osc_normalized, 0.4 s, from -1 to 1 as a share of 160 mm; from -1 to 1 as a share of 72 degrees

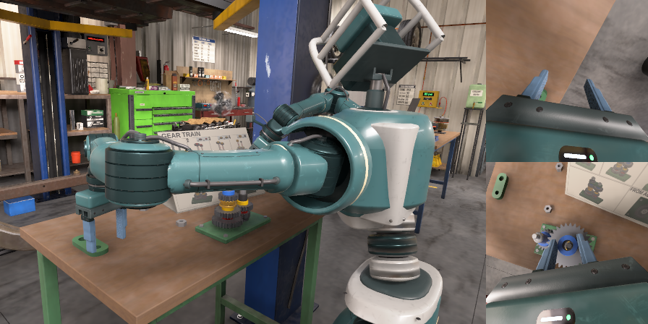R 425 -47 1050, 53 25 -81, 44 -90 1, 38. L 447 412 956, 1 0 -100, -18 98 0, 70. Base. Camera -213 778 1305, 60 -77 -22, -78 -62 4

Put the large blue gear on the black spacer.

[0.000, -0.001, -0.136, 0.000, 0.000, 0.000, 0.52, 0.000, 0.000, 0.000, 0.000, 0.000, 0.000, -0.28, 0.000, 0.000, 0.000]
